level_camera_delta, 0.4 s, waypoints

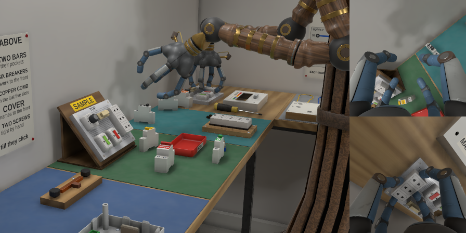R 159 490 2184, 0 100 0, -42 0 -91, 40, tips 0 -29 177, 54 0 178, 0 31 177, -55 0 177. L -72 343 1603, -71 67 23, 30 -1 95, 88, tips 0 54 179, 54 0 179, 0 -54 179, -54 0 179. Camera 526, 1 28 96, 100 -3 0

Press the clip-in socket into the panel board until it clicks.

R500504500499500500488t500499500i501500501m500501501r499500501 L498501502500500500499t500500500i501500500m500500500r500500500
